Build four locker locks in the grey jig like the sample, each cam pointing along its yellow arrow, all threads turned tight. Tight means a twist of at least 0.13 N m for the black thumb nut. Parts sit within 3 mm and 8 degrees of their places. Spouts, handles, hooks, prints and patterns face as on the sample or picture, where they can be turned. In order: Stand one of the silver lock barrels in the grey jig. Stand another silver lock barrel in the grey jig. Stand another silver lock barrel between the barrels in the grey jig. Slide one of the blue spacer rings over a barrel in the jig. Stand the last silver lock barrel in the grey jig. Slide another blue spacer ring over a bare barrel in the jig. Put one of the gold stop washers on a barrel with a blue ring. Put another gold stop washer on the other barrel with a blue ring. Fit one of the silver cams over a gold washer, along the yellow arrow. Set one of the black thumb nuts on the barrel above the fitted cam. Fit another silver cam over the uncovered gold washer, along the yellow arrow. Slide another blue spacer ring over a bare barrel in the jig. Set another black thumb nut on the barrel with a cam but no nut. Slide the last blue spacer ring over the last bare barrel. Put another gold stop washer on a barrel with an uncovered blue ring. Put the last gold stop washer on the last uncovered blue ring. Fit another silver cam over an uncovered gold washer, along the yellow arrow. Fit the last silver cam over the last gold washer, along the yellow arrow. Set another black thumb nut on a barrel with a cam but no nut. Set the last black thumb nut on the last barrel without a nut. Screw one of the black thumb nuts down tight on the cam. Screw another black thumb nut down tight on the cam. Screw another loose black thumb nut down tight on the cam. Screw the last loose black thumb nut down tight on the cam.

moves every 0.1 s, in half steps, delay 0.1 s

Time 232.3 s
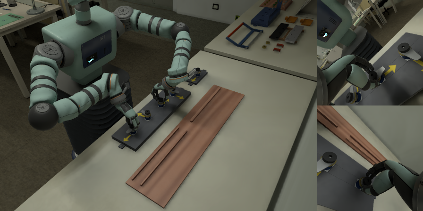C541 R460686435500600500567500425028t512519604i520560605m505560605e397633396 L492686478500600500584500446029t513482604i520440605m505440606e516628533

R499494503500478500500i500501500m500501500 L498494504500476500500e506496510
R498492501500454500500 L498492504500452500500
R497492502502424499500 L499492503500424500500
R497494502502402499500 L498494504500402500500
R498496501500392500500e428458491 L499496505500394500500
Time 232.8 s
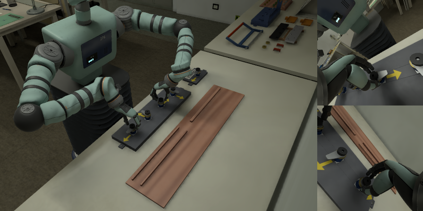C541 R460685435499600500596501471030t512518604i520561605m505561605e382630393 L491685478501600501600499499030t513482604i520440605m505439605e520628546

R498496501500392500500 L500496504498392501500e517488585
R500496500502396499500 L499498503498396501500
R501494497503400498500 L499498503498400501500
R502494496503406498500 L499498503498404501500
R502496499502408499500 L497498502498408501500
